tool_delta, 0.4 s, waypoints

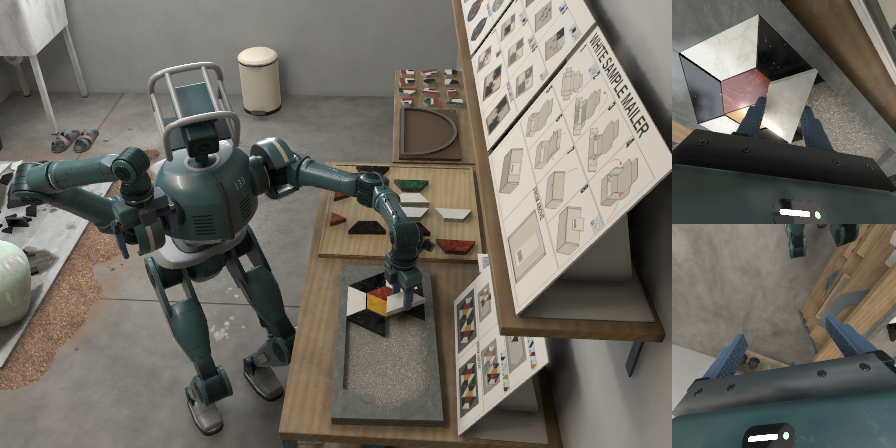R -446 970 1193, 0 100 0, 82 0 57, 110. L 137 1225 1259, -1 100 1, 41 2 -91, 48. Base. Camera 2130, -2 61 79, 100 3 0

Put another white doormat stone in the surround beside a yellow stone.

R500500500 L479531511499500495490 B500500500
